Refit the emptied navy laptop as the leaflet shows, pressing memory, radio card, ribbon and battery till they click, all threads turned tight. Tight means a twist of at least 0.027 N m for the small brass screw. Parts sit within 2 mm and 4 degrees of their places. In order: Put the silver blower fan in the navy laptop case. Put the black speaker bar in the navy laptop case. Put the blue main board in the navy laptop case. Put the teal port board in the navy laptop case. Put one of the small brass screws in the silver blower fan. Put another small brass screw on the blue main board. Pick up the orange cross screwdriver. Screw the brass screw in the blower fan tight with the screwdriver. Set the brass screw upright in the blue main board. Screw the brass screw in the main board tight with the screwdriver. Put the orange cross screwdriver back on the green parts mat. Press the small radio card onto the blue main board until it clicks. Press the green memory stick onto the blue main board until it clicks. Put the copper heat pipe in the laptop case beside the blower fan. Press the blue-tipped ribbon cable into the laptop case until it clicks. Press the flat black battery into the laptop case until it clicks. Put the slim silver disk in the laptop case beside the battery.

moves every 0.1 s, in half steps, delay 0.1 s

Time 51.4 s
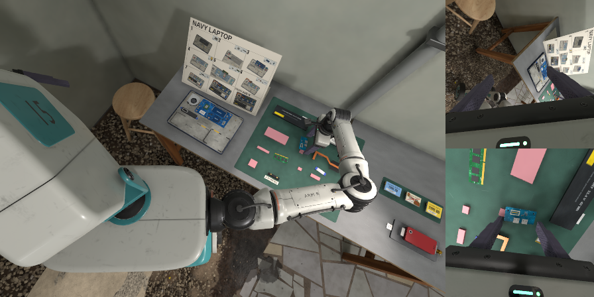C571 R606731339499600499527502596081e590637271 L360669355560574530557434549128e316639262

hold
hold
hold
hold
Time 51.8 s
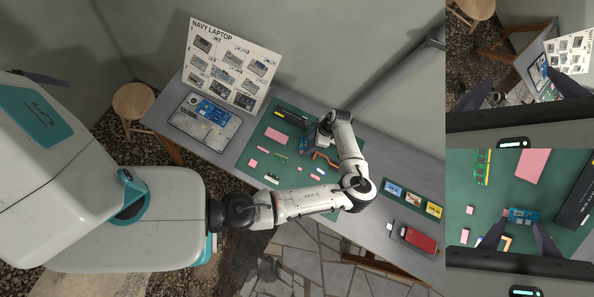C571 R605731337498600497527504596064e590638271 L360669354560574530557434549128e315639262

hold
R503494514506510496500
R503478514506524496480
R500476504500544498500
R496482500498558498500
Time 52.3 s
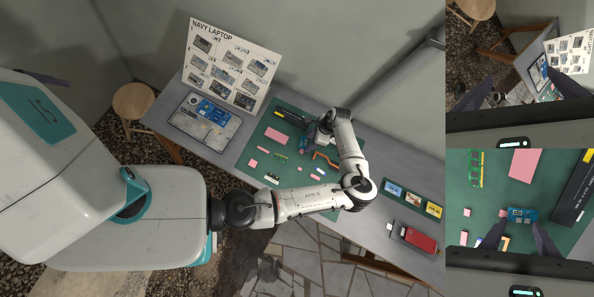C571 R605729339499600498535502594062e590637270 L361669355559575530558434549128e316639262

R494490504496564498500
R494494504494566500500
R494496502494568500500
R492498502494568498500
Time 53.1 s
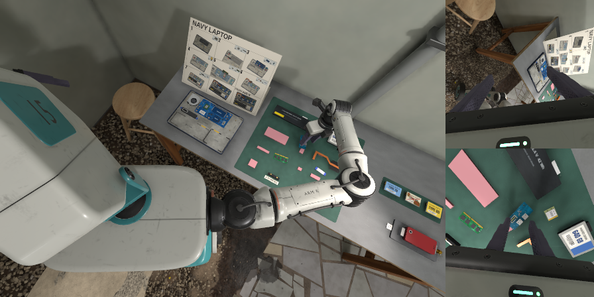C571 R603726339497600492597505523044e589637275 L361669355559574530558434549128e315639262

R494500502494566496500e497494516 Le498500500
R494502502492560494500
R496510500494538496500
R498520496
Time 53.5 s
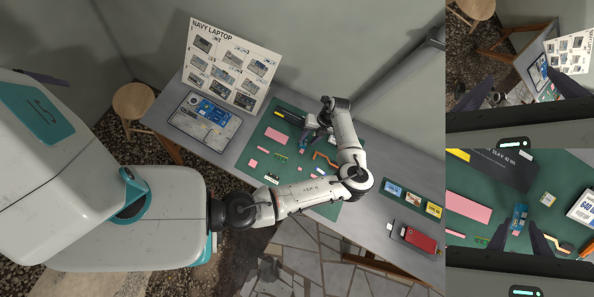C571 R601726340496599488597501474044e589637278 L361669355559574530558434549128e315639262

R500522496
R500520498
R500514500
R500510500502500500480
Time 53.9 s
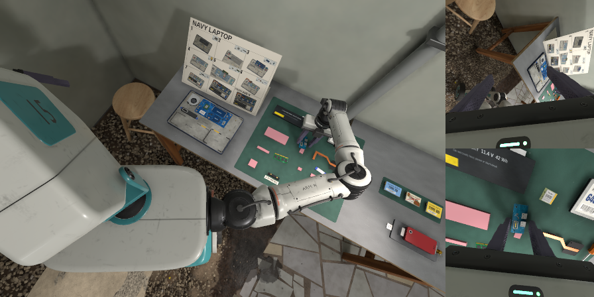C571 R601730339496599487595500468044e588637279 L361669355559574530558434549128e316639262

hold
R500502498500500500500
hold
R500500500
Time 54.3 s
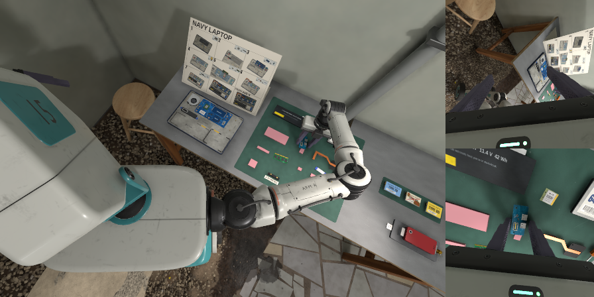C571 R601732339496599488595500468038e588638279 L361669355560574530558434549128e316639262

hold
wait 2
R496490494504504498500
R495482484506512494500
R492486471510518493500
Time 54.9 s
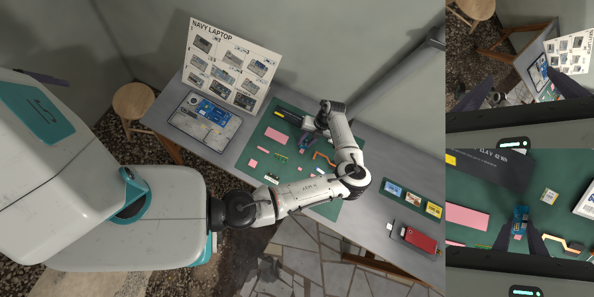C571 R601731339496599489595500467032e589637277 L361669355559574530558434549128e316639262

R488498463512520493500
R490506467512518495500
R493510480510516497500
R496512492
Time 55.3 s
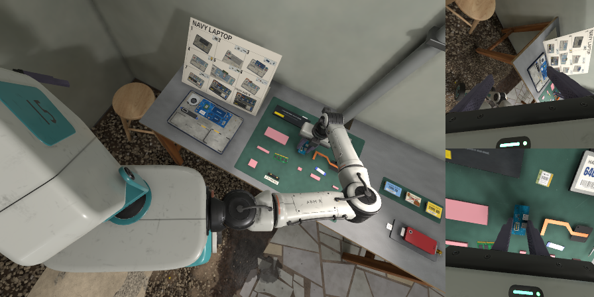C571 R599730332501600498589498455032e591637263 L361669355560574530558434549128e316639262

R498510496502502500512
hold
hold
hold
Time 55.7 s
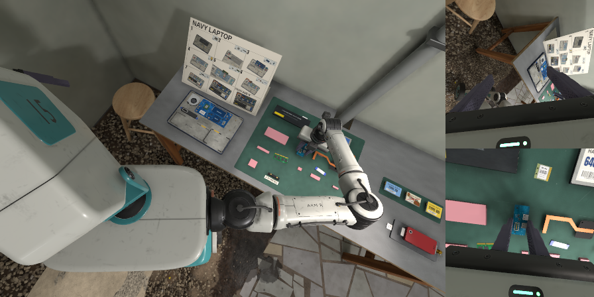C571 R598731331502600501587499451032e591637260 L361669355560574530558434549128e315639262

hold
R500490502
R500480502500498500500
R500472500498486500500
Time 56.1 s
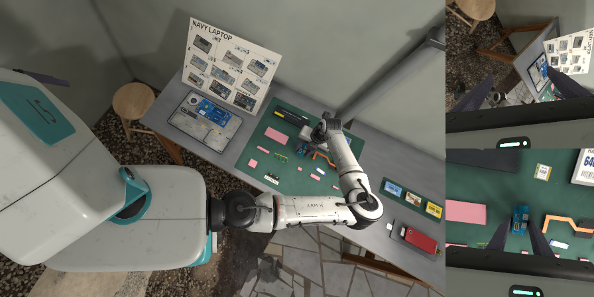C571 R598731331501600501587499451044e591637260 L361669355559574530558434549128e316639262

R500468500498470500536
R500472502500452500500
R498480502500440502500
R498484502498434502500
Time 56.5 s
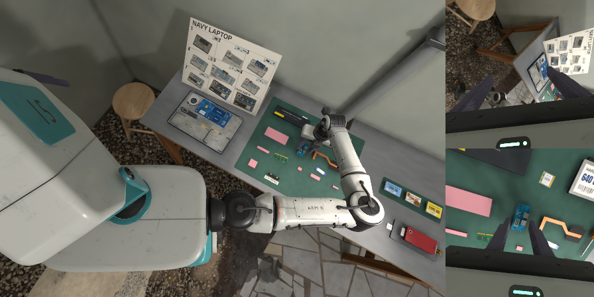C571 R598724331502600501596499471044e591637258 L361669355559574530558434549128e316639262

R498486504498434500500
R496488506500434500500
R493490510500434500500
R491496510500434500500
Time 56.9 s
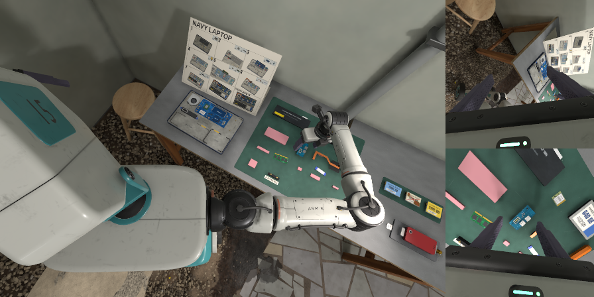C571 R598721332501600500598499521080e591637259 L361669355559574530558434549128e316639262

R491502510498434500500
R493504510500434502500
R496506508500436502500
R498512504500442500500
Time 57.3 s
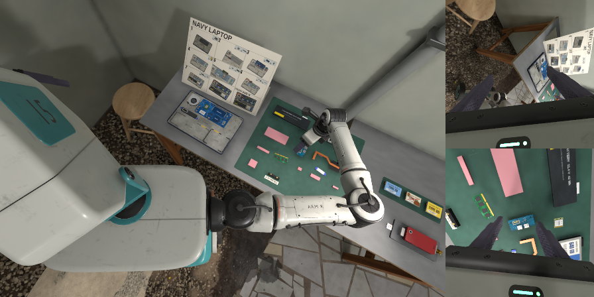C571 R596721334500600500575500566080e591636261 L361669355559574530558434549128e316639262

R498516504500452500500
R498510502500474500500
R500504500500492500500
hold
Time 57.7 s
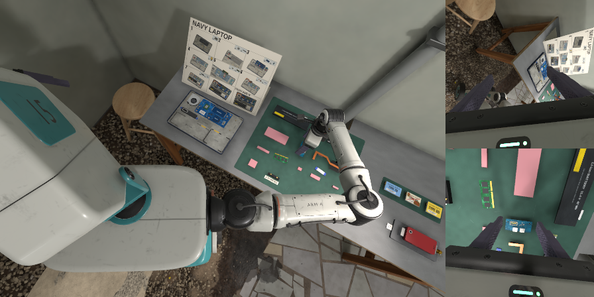C571 R595723335500600500549500587080e591637262 L361669355559574530558434549128e316639262

hold
R500514498
R500528498
R500530500
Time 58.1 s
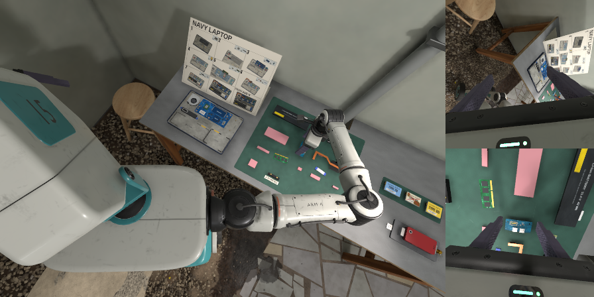C571 R595725335500600500549500587080e591637262 L361669355560574530558434549128e316639262

R500524500
R498516500
R498510500
R500504500
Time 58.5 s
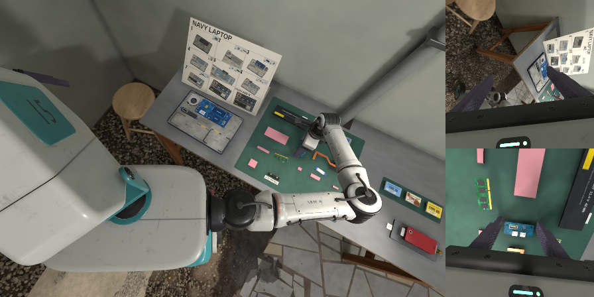C571 R595730335500600500549500587080e591637264 L361669355559574530558434549128e316639262

hold
R500500500500498500482
hold
hold
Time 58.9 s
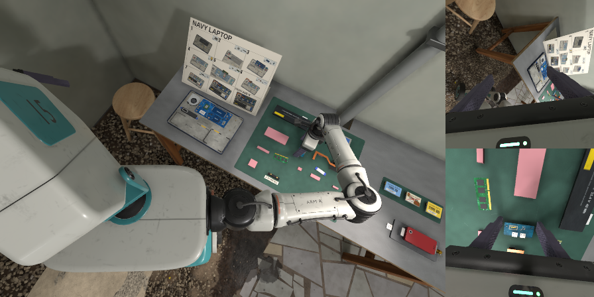C571 R595731334500600500548500588080e591637264 L361669355559574530558434549128e316639262

hold
hold
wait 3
R500490500
R498478500
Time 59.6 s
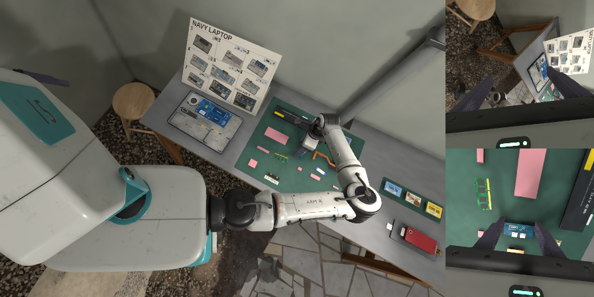C571 R595731334500600500548500588072e591637264 L361669355559574530558434549128e316639262

R488460503
R471448510500502500500
R443456523
R416472531
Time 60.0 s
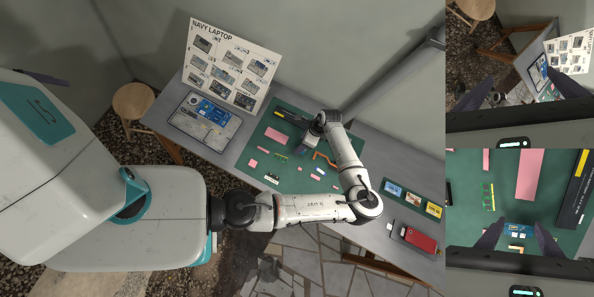C571 R592723335500600500548500588072e591636262 L361669355559574530558434549128e316639262

R402488536498502500500
R398498534
R400500534
R400500536502502502500
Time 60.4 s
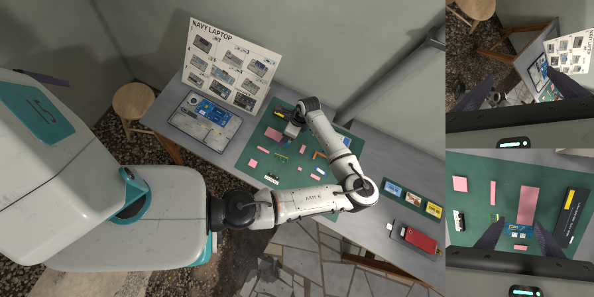C571 R572719343500600499550500587072e590637272 L361669355559575530558434549128e316639262

R398502536e484498567
R400500536
R400498536500502500500
R400500534
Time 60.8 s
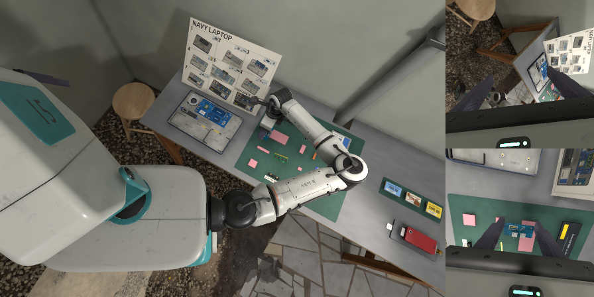C571 R547719352500600500551500586072e584637291 L361669355559574530558434549128e316639262

R400502534
R402504534
R410512531500502502500
R424522528e455506558
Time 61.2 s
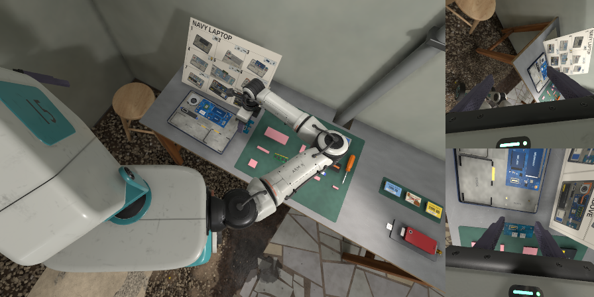C571 R528719358500600500551500586072e577639303 L361669355559575530558434549128e315639262

R453532517
R477534509
R494524502
R500508500
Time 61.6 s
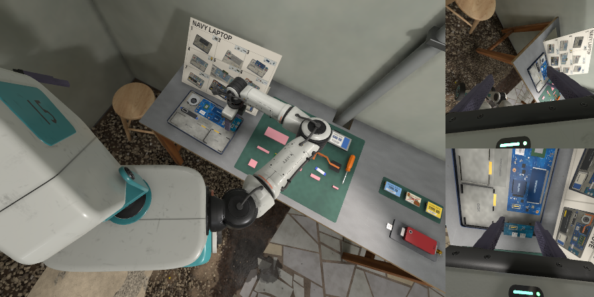C571 R516726362500600499552501585072e570641312 L360669355559575530558434549128e316639262

hold
hold
R500504500502502500500
R502510498
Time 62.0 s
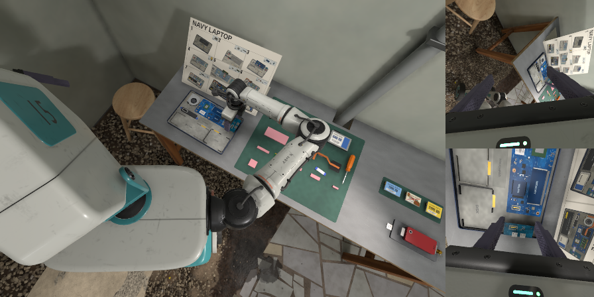C571 R516727362499600500552500585072e570642312 L361669355560574530558434549128e316639262

R502510498
R500508500
R500508500
R500508500
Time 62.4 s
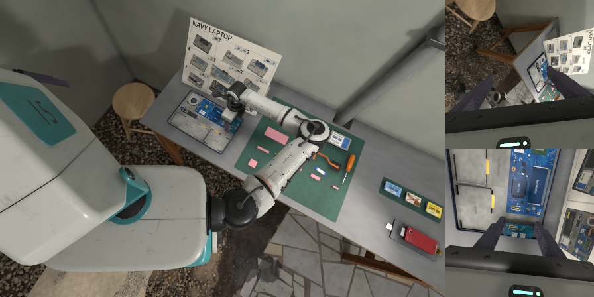C571 R516729362499600501553500585072e570642312 L361669355560574530558434549128e316639262

R500508500
R500508500
hold
hold
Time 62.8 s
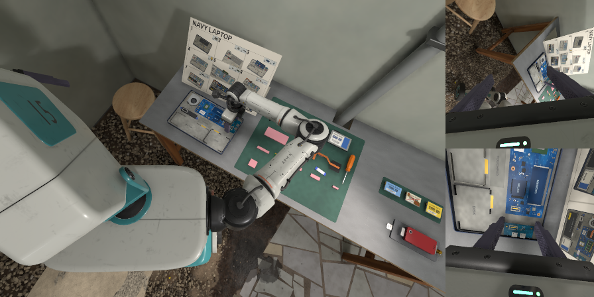C571 R516730362500600500553500585072e570643312 L361669355560574530558434549128e316639262

hold
R500502498500500500510
R500500498500500500504
hold
R500490500
R502476498
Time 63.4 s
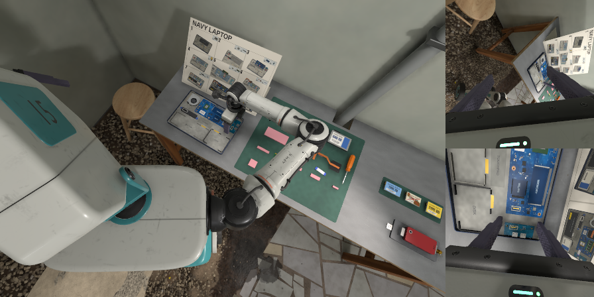C571 R516730362499600500553500585082e570643312 L361669355559574530558434549128e316639262

R511462489
R520454473500498498460
R537464448500498500460
R552480429500498500463
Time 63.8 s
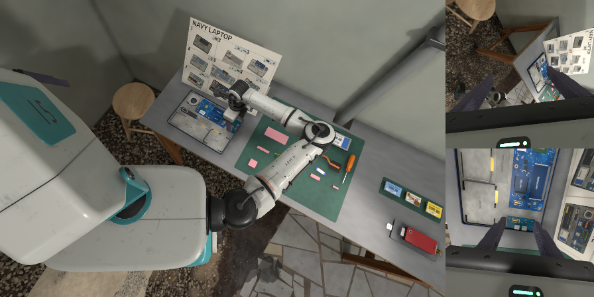C571 R519723359500600501552499585055e573640309 L361669355560574530558434549128e316639262

R559494419
R559500417498498500500
R559500417
R559500417
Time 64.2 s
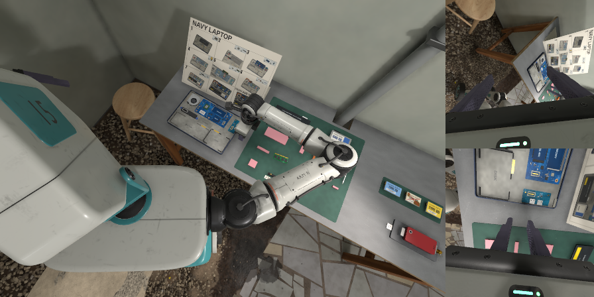C571 R531720342500600501551499586025e584639290 L361669355560574530557434549128e316639262

R559500417498498500500
R559500417
R559502419
R559502419498498498500
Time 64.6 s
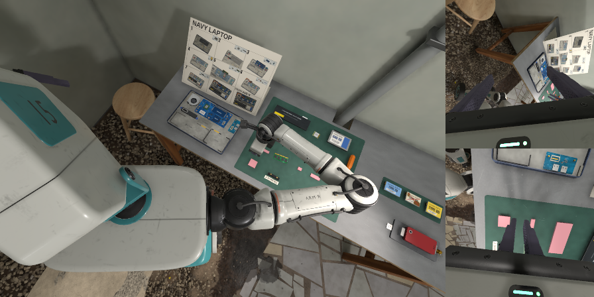C571 R544720324499600501550500586018e591637266 L361669355560574530557434549128e316639262

R557502421
R550504429e484492395 Le502500500
R539512446500498500500
R528518464
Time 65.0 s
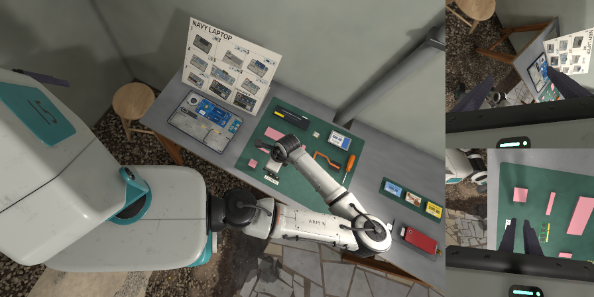C571 R556721307500600500549500587018e589634242 L361669355560574530557434549128e316639262

R515514479
hold
hold
hold
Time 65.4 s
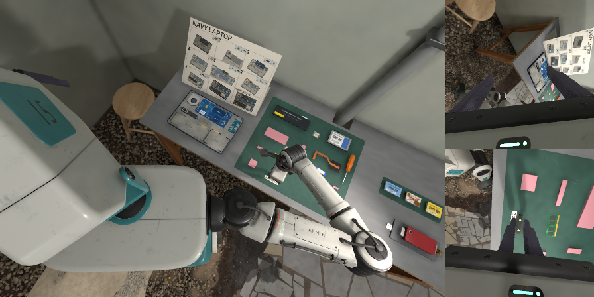C571 R560723302500600501548500587018e587633235 L361669355560574530557434549128e316639262

hold
R500508502
R500518502
R498522502
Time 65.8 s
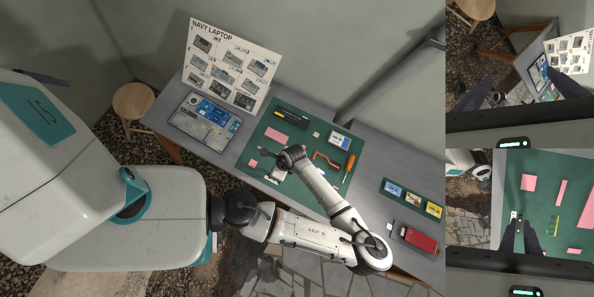C571 R560724302500600500549500587018e587634236 L361669355560574530558434549128e316639262

R498522500
R500516500
R500510500
hold
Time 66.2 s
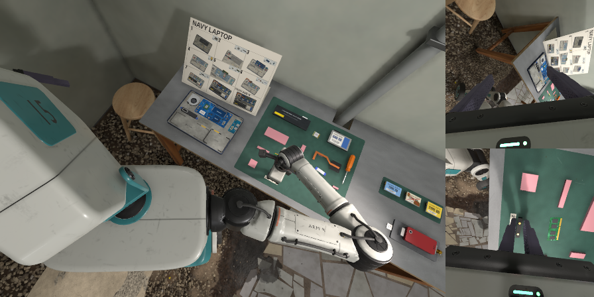C571 R560729302500600500549500587018e588633238 L361669355559574530558434549128e316639262

hold
hold
R500500500500500500483
hold
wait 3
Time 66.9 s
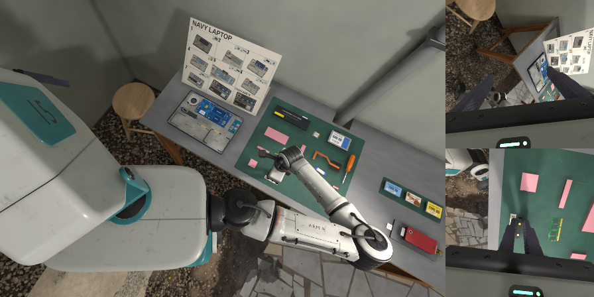C571 R560729302500600500549500587014e588633238 L361669355559574530558434549128e316639262

hold
hold
hold
R500490500
R498480502
